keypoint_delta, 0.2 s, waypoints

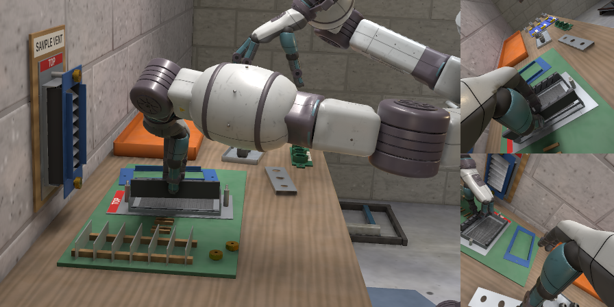R 104 253 1609, 0 100 0, -100 0 3, 119, tips 21 -14 152, 30 130 154, 6 130 155. L -93 433 1339, 1 100 5, -1 5 -100, 4, tips 21 -46 153, 29 -71 154, 5 -70 155. Base. Camera 512, 1 26 96, 100 -5 0

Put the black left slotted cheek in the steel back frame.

R500500500 L501502502499500501500500492t500483494i500511496m501506497
